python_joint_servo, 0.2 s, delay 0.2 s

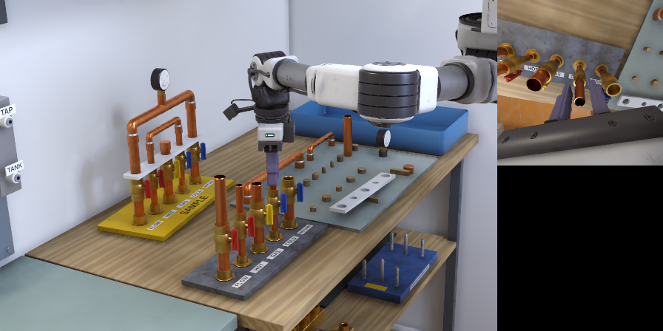R joints -84 97 92 120 85 84 119, 623 173 153, 0 0 -100, 43 -90 0, 28. Torso joints 682. Base. Camera -157 1541 756, 49 -80 -34, -86 -51 -4
arm.servo_j([-1.473, 1.702, 1.609, 2.098, 1.477, 1.470, 2.081])
arm.gripper.move(0.028)
torso.move(0.682)
base.move(0.000, 0.000, 0.000)

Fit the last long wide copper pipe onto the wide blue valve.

arm.servo_j([-1.463, 1.770, 1.496, 2.087, 1.362, 1.534, 2.070])
